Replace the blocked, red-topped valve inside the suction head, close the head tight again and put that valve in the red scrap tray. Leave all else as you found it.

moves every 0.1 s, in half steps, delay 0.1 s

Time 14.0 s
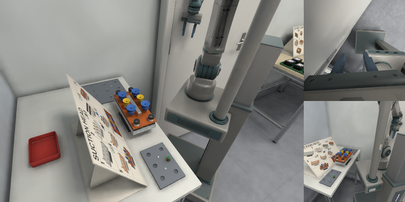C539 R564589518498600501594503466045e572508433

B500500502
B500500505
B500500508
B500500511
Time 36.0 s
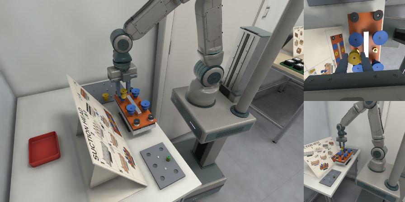C539 R479619403499600500587501549031e549512426

R411494577
R409508578
R411522577
R414536571
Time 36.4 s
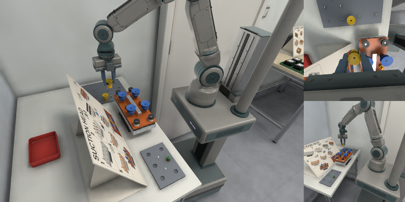C539 R459617420500600500588500548031e538516429

R419552568
R425564562
R436582553
R450594541
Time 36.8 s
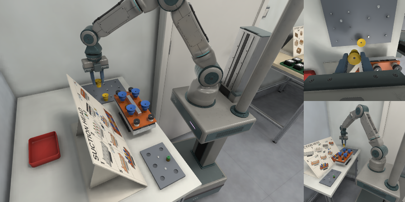C539 R442628434500600500588500548031e521526433

R468600528e441556518
R481596516e452548514
R492574507e467536507
R497548499e479522500
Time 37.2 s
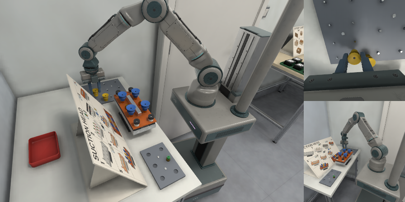C539 R436648439500600500588500548031e508538436

R501524497e490510499
Re497502499
hold
hold
R502504499500500500514
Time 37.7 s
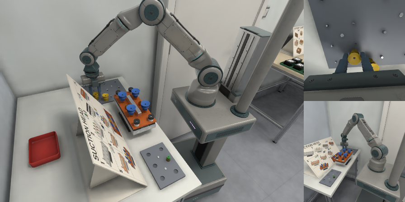C539 R435652439499600500588501548031e505541436

hold
hold
hold
R500484500
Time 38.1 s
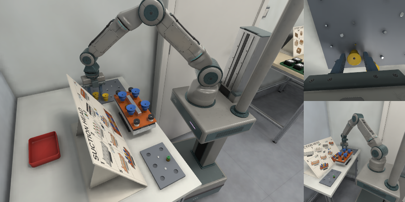C539 R435653439499600500588500548045e505541436

R500460500
R512434497
R535416493
R564414491500500500493
